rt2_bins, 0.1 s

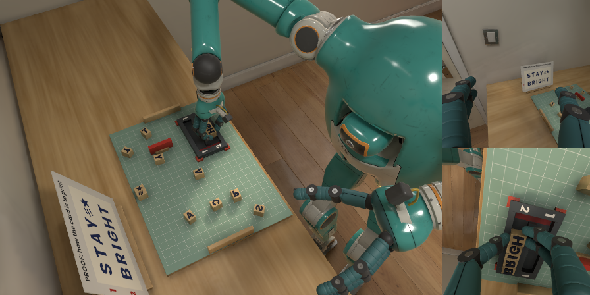R 324 -355 42, -1 -4 -100, 100 3 -1, 21, tips 0 -19 145, 12 17 146, -12 21 146. L 519 135 382, 77 -54 -35, -58 -82 0, 126, tips 0 75 145, 12 -74 147, -12 -74 147. Base. Camera 760 251 904, -38 -49 -78, -75 66 -5

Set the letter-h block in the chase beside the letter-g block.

0 128 128 132 128 128 128 197 128 126 128 128 130 128 128 129 128 128 128 128 128 128 128 0 128 128 128 128 128 128 128 128 128 128 128 128
